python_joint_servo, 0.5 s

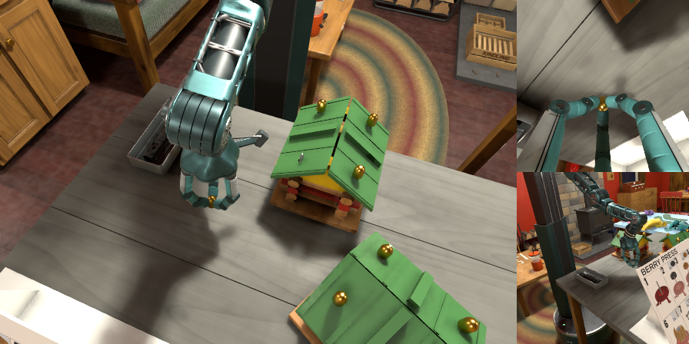R joints 22 42 35 -9 -106 -11, 510 -195 64, 15 -8 -99, 97 -16 16, 10, tips 0 -14 151, 12 7 151, -11 6 151. Torso joints 790. Base. Camera 818 -150 590, -56 8 -82, 10 99 2
arm.servo_j([0.382, 0.732, 0.607, -0.162, -1.853, -0.199])
arm.gripper.move(0.010)
arm.move_thumb(0.000, -0.014, 0.151)
arm.move_index(0.012, 0.007, 0.151)
arm.move_middle(-0.011, 0.006, 0.151)
torso.move(0.790)
base.move(0.000, 0.000, 0.000)

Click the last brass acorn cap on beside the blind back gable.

arm.servo_j([0.478, 0.679, 0.824, 0.392, -1.886, 0.624])
arm.gripper.move(0.045)
arm.move_thumb(0.000, 0.022, 0.123)
arm.move_index(-0.030, -0.018, 0.106)
arm.move_middle(0.030, -0.018, 0.107)
